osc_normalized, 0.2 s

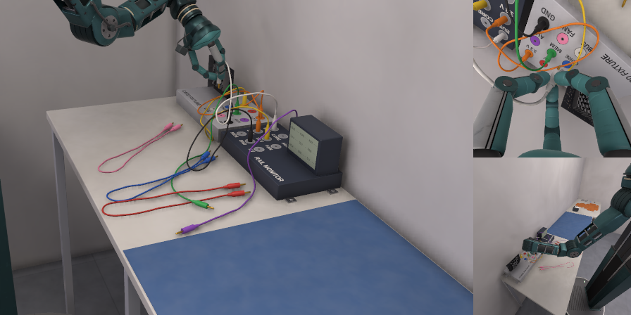R 582 -93 151, 32 -30 -90, 38 91 -16, 8, tips 0 -12 152, 11 6 151, -10 6 152. Base. Camera -589 -1072 677, 71 54 -45, 63 -77 6

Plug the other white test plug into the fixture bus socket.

[0.015, 0.012, -0.201, -0.027, 0.069, 0.018, 1.00, 0.000, 0.018, -0.007, -0.018, -0.012, -0.010, 0.015, -0.009, -0.015, 0.000, 0.000, 0.000]
